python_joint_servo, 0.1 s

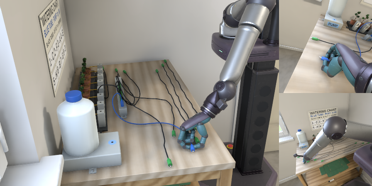R joints -79 71 -25 74 136 -18 -45, 427 555 855, 8 37 -92, 98 -20 0, 1, tips 18 35 106, 19 57 107, 6 44 67, -10 40 60, -21 40 54. Torso joints 772. Base. Camera 682 1354 1493, -9 -89 -44, -99 13 -5
arm.servo_j([-1.385, 1.244, -0.438, 1.294, 2.382, -0.315, -0.793])
arm.gripper.move(0.001)
arm.move_thumb(0.018, 0.035, 0.106)
arm.move_index(0.019, 0.057, 0.107)
arm.move_middle(0.006, 0.044, 0.067)
arm.move_ring(-0.010, 0.040, 0.060)
arm.move_little(-0.021, 0.040, 0.054)
torso.move(0.772)
base.move(0.000, 0.000, 0.000)

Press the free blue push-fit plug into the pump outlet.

arm.servo_j([-1.386, 1.220, -0.433, 1.310, 2.378, -0.321, -0.799])
arm.gripper.move(0.000)
arm.move_thumb(0.020, 0.052, 0.096)
arm.move_index(0.023, 0.040, 0.096)
arm.move_middle(0.006, 0.044, 0.064)
arm.move_ring(-0.010, 0.041, 0.057)
arm.move_little(-0.021, 0.041, 0.052)
base.move(0.000, 0.000, -0.001)
